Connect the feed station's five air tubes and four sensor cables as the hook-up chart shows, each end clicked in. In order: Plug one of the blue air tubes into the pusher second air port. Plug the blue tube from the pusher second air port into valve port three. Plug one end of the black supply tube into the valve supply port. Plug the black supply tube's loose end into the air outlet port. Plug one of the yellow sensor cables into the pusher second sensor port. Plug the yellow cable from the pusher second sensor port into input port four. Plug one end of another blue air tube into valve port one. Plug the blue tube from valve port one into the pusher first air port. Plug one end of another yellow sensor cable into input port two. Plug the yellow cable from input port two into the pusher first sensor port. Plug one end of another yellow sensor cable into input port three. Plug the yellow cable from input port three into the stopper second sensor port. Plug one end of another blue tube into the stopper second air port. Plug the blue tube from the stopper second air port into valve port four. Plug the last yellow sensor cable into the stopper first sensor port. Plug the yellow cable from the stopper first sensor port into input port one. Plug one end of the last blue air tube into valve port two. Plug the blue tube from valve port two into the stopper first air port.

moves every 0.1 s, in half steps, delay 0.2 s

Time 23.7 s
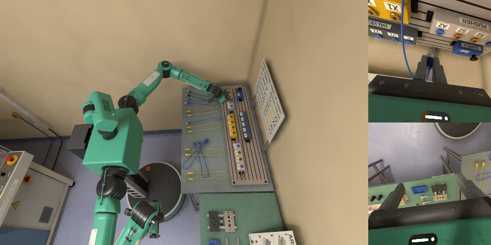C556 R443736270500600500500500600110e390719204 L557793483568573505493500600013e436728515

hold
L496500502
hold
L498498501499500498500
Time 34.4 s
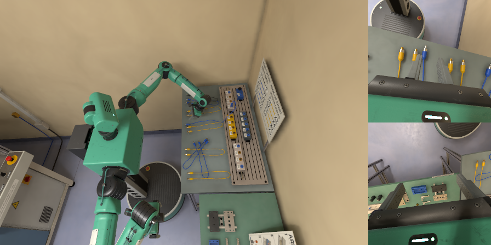C556 R443736270500600500500500600110e391720204 L472805458440579495491499600032e436730515

L488534496
L495518498
hold
hold
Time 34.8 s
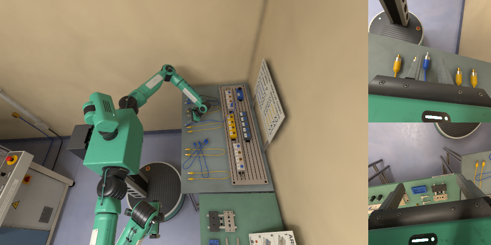C556 R443736270500600500500500600110e391720204 L467816456432573495492499600032e439735512

hold
L498498501500500500500
L498500501500500500495
L499510503
L497520503500500500493
L496524502
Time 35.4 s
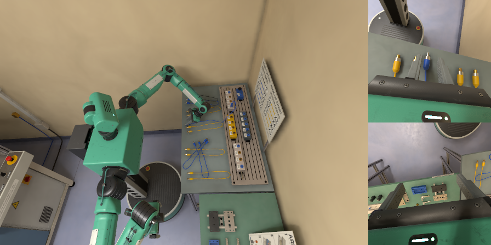C556 R443736270500600500500500600110e391720204 L467817456432573495492499600032e440736512

L496524500
L498522501
L498518501
L498512501
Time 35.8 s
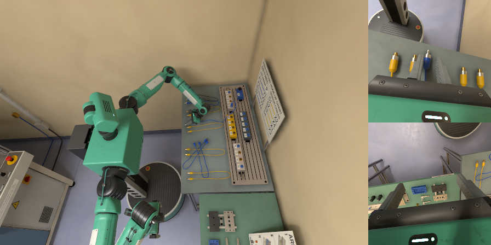C556 R443736270500600500500500600110e391720204 L467821456432573495492499600025e440737511

hold
hold
L498498501500500500475
hold
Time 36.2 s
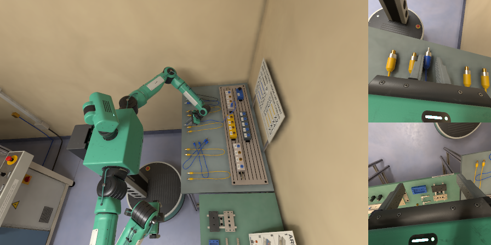C556 R443736270500600500500500600110e391720204 L467824456432573495492499600025e441739510

hold
hold
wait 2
L500482500499500498500
L506466500500500496500
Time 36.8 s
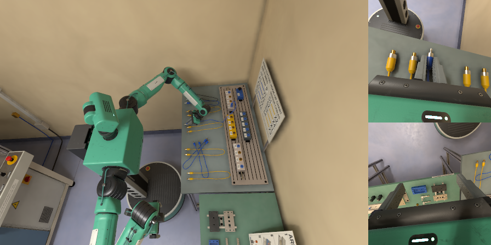C556 R443736270500600500500500600110e391720204 L467824457432573495492499600013e441739510

L517448499502500488500
L530438499501500482500e495464509
L546434501502502473500
L558436500503502466500
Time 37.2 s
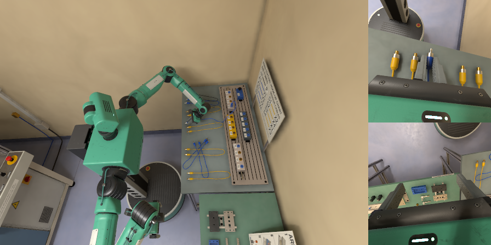C556 R443736270500600500500500600110e391720204 L470816456436577495492499600013e439734513

L566442498503502464500
L571446499502502462500
L575452499502502462500
L580458499504502462500
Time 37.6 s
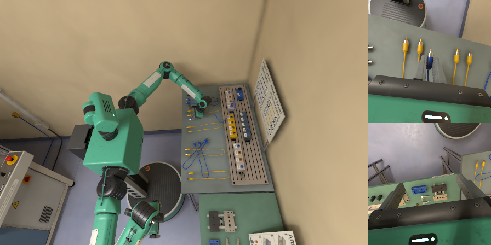C556 R443736270500600500500500600110e391720204 L481805456454589497493499600013e438728514

L588466498504502462500e514482492
L596472497501502461500e518480491
L601476497501502461500
L603478498503502460500
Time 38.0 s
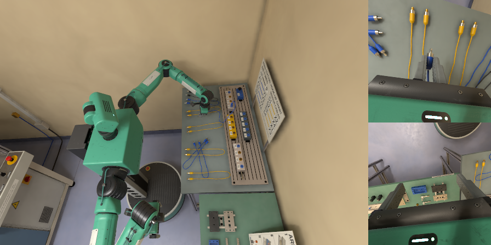C556 R443736270500600500500500600110e391720204 L498796456479598500494499600013e438724513

L604480500503502460500
L605480498501502461500
L605482498501502461500e525500481
L605482498501502461500e527498482
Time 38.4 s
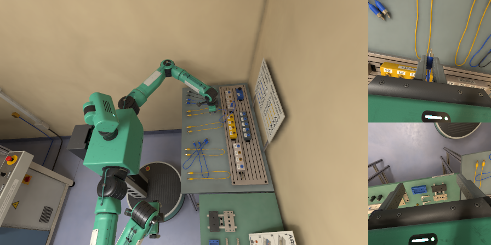C556 R443736270500600500500500600110e391720204 L523791455511599501495499600013e444723510

L605480498501502461500
L604482496501502461500
L604486490502502458500
L603494477501502461500e539514464
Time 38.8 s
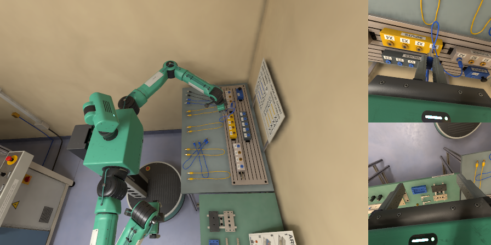C556 R443736270500600500500500600110e391720204 L543787455535594501496500600013e448723506

L594506455501502465500
L584520435500502470500
L570534423500502474500
L557540424500502478500
